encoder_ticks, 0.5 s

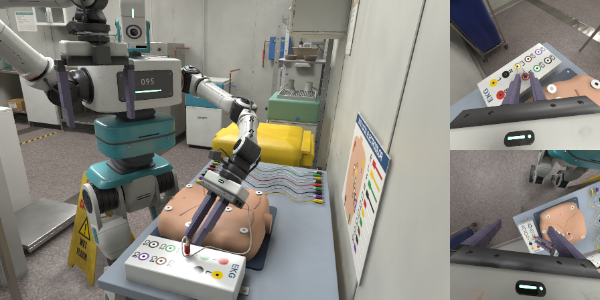R joints -22 136 48 108 135 -90 46, 370 -240 373, 0 0 -100, 0 100 0, 128. L joints 74 8 -85 56 110 -53 124, 563 -119 89, 0 -69 -72, -100 -1 0, 25. Torso joints 379. Base. Camera 1048 -482 538, -68 65 -34, 68 73 3
1796,3599,2589,3272,3581,1021,2570,128,2885,2142,1081,2682,3303,1442,3458,25,379,0,0,2048

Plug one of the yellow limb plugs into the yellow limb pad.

1798,3601,2591,3266,3584,1015,2568,128,3049,2163,1046,2667,3323,1208,3430,25,376,0,0,2048
